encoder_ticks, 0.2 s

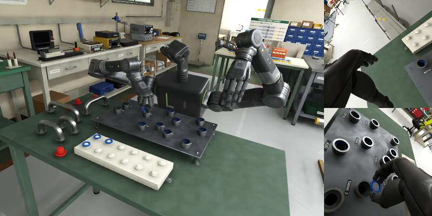R joints 132 47 -80 119 116 -68 5, 407 -67 953, 1 0 -100, 30 96 0, 25, tips 15 27 124, 24 66 125, 6 67 125, -10 43 56, -22 41 51. L joints 155 56 -82 90 97 -107 36, 472 315 1135, 0 0 -100, -100 0 0, 96, tips 15 12 123, 21 -106 124, 4 -106 125, -13 -107 122, -28 -104 102. Torso joints 103. Base. Camera 1240 398 1411, -83 -37 -43, -44 89 8
3552,2586,1139,3407,3364,1271,2105,25,15,27,124,24,66,125,6,67,125,-10,43,56,-22,41,51,3817,2683,1121,3077,3148,826,2460,96,15,12,123,21,-106,124,4,-106,125,-13,-107,122,-28,-104,102,103,0,0,2048

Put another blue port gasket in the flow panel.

3549,2604,1141,3450,3375,1282,2104,10,16,37,122,23,61,124,6,61,123,-10,43,56,-21,41,51,3818,2683,1121,3076,3148,825,2459,96,15,12,123,21,-106,124,4,-106,125,-13,-107,122,-28,-104,102,102,0,0,2048
